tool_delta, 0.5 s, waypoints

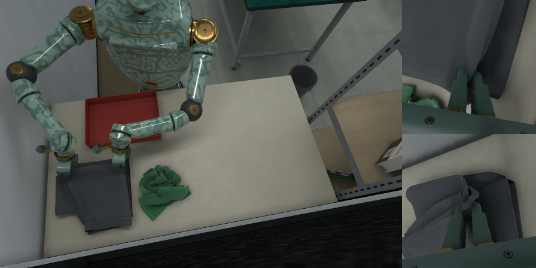R -508 1037 231, -28 90 -34, -18 29 94, 10. L -305 1040 266, -27 90 -34, -17 30 94, 7. Base. Camera 1136, 5 93 37, 100 -6 0

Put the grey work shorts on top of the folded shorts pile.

R492529513494500498496 L493529514494500498499 B500500500
